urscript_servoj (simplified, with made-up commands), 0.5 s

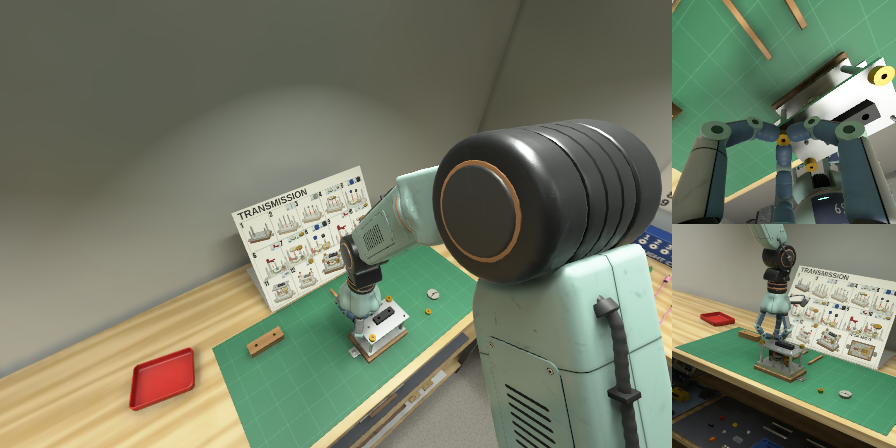R joints -14 25 113 -4 33 146, 421 107 84, 0 0 -100, -63 -78 0, 11, tips 0 -14 132, 11 6 132, -12 7 132. Torso joints 269. Base. Camera 57 200 725, 75 -8 -66, -11 -99 0
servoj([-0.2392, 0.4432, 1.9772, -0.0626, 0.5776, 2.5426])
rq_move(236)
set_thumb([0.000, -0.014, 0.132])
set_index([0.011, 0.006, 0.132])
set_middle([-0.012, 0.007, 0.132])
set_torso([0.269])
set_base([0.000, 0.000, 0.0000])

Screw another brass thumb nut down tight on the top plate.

servoj([-0.2390, 0.4464, 1.9747, -0.0576, 0.5790, 1.9571])
rq_move(225)
set_thumb([0.000, -0.017, 0.132])
set_index([0.013, 0.008, 0.132])
set_middle([-0.015, 0.008, 0.132])
set_base([0.000, 0.000, 0.0002])
